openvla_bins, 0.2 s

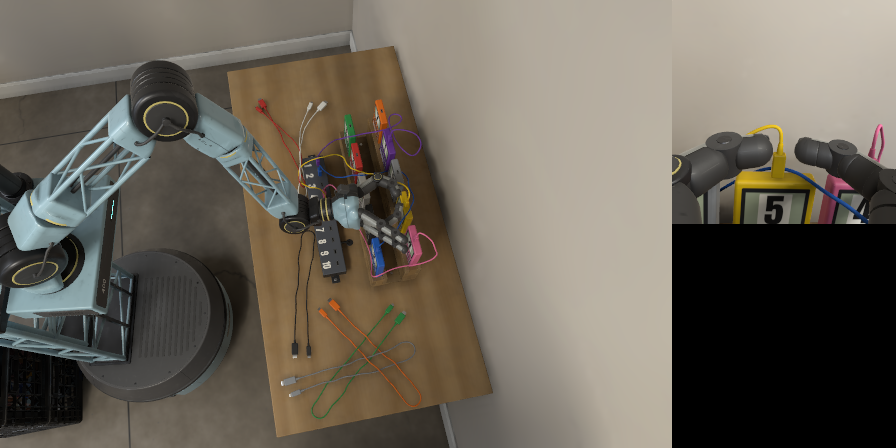R 166 -62 1251, 99 -13 -9, 8 91 -41, 17, tips 0 -21 158, 30 123 159, 0 19 160, -30 123 159. Base. Camera 1420, 0 -35 -94

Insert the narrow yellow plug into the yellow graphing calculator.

113 123 110 128 128 128 28 128 128 128 128 128 128 128 128 128 128 129 127 128 128 128
